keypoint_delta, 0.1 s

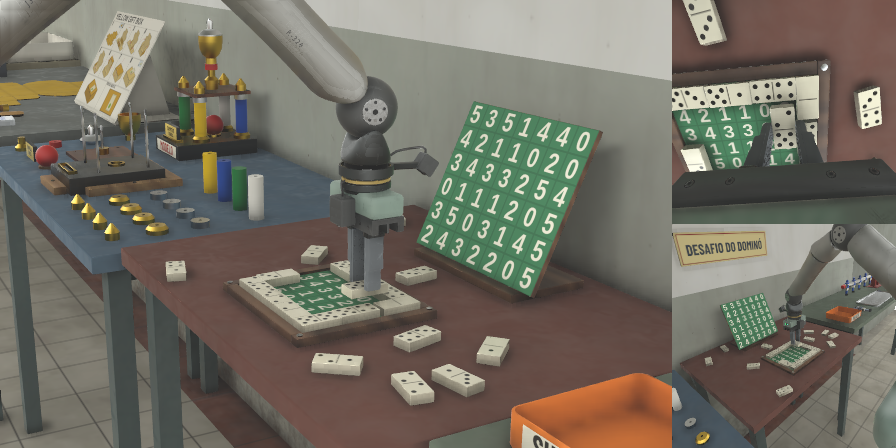R 39 425 1214, 0 100 0, 48 0 -88, 27. Base. Camera 475, 0 28 96, 100 0 0

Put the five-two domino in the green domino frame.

R499504500514499477488499524
